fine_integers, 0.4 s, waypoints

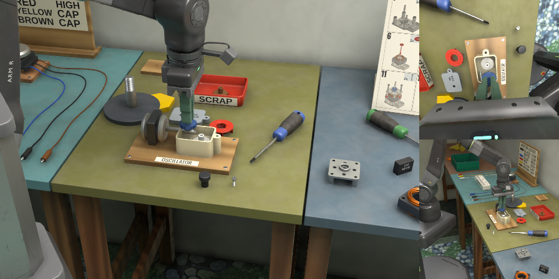R 182 -445 96, 0 0 -100, -74 67 0, 7. Base. Camera -702 -4 700, 73 -40 -56, -49 -87 -1
18151,-44457,9633,-12797,28683,72,672,0,0,0

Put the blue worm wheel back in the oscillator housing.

18299,-44618,8126,-12785,28712,49,695,-2,-24,0
